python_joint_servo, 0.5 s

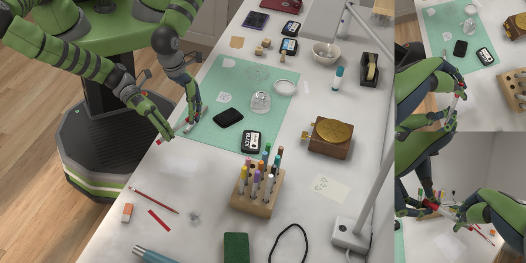R joints 20 62 36 121 0 -69 -30, 686 -11 104, 58 39 -71, 80 -13 58, 7, tips 14 31 147, 23 53 144, 6 53 144. L joints -4 51 27 92 118 -69 28, 689 64 147, 60 -12 -79, 60 -59 55, 10, tips 14 -32 147, 24 -55 144, 4 -58 145. Torso joints 433. Camera 1614 -342 1097, -64 30 -70, 40 92 2
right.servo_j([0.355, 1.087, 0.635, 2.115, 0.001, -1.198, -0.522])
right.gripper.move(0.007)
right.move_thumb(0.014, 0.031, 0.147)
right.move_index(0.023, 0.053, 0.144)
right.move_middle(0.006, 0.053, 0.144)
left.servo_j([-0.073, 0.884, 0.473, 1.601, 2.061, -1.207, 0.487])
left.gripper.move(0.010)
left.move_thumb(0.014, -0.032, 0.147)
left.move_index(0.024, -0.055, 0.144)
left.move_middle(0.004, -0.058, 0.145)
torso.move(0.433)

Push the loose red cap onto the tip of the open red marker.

right.servo_j([0.356, 1.087, 0.635, 2.116, 0.000, -1.198, -0.521])
right.gripper.move(0.000)
right.move_thumb(0.018, 0.061, 0.143)
right.move_index(0.019, 0.034, 0.135)
right.move_middle(0.005, 0.038, 0.135)
left.servo_j([-0.074, 0.884, 0.473, 1.600, 2.060, -1.208, 0.486])
left.gripper.move(0.035)
left.move_thumb(0.015, -0.016, 0.147)
left.move_index(0.023, -0.066, 0.144)
left.move_middle(0.006, -0.067, 0.144)
